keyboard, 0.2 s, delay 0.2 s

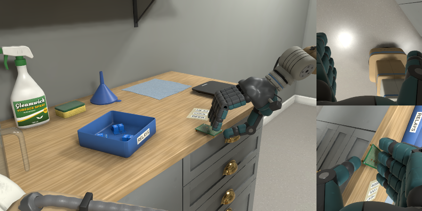R 188 354 744, -72 69 3, -69 -72 2, 35, tips 0 -32 181, 43 29 184, 14 29 184, -14 29 184, -43 29 184. L -122 394 112, 0 100 0, -3 0 100, 156, tips 0 97 180, 43 -93 183, 14 -93 183, -14 -93 183, -43 -93 183. Camera 382, -1 36 93, 100 3 0

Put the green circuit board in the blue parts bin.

R> d1 f4 s2 i1 j6
